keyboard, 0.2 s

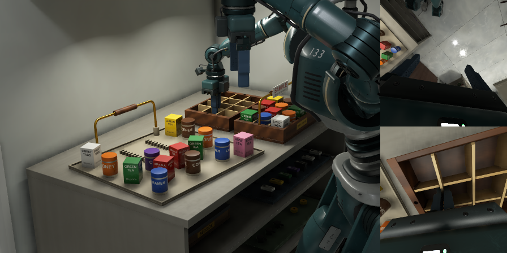R 70 734 2153, 0 100 0, 58 0 82, 4. L 88 339 1229, 0 100 0, 7 0 -100, 110. Base. Camera 776, -1 35 94, 100 3 0

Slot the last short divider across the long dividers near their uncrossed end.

R> f3 x4
